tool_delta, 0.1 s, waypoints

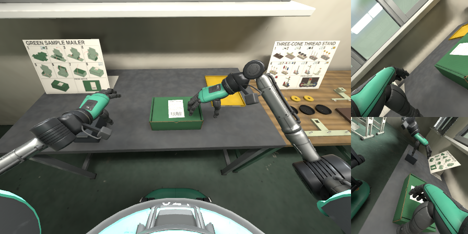R 114 378 301, -3 100 -4, -99 -2 15, 86, tips 15 -3 125, 21 98 126, 4 97 126, -12 95 122, -27 94 107. L -253 366 318, 0 87 50, -17 49 -86, 96, tips 15 12 123, 21 -106 124, 4 -106 125, -13 -107 122, -28 -104 102. Base. Head 0 47. Camera 1307, 0 80 60, 100 0 0

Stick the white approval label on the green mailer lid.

R513427498501497534510t500492499i500508499m500509500r500513500l499508496 L492503495500500500500t500500500i500499501m500500500r500500500l500501501 B500500500 E500500
